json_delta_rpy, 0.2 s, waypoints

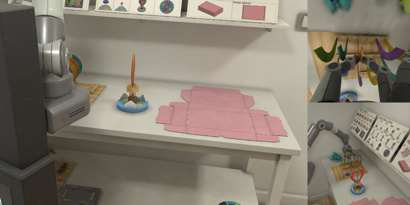R 483 436 138, 9 8 -99, 93 36 12, 0, tips 0 -9 174, 30 126 156, 0 11 176, -30 126 156. Base. Camera -609 -752 666, 80 45 -41, 50 -86 5

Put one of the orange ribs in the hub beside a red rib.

{"arm": {"position": {"x": 0.0, "y": -0.8, "z": 15.8}, "thumb": {"thumb_x": 0.0, "thumb_y": 10.1, "thumb_z": -4.6}, "index": {"index_x": 0.0, "index_y": 3.2, "index_z": -3.3}, "middle": {"middle_x": 0.0, "middle_y": -13.9, "middle_z": -6.1}, "ring": {"ring_x": 0.0, "ring_y": -0.4, "ring_z": 0.4}}}
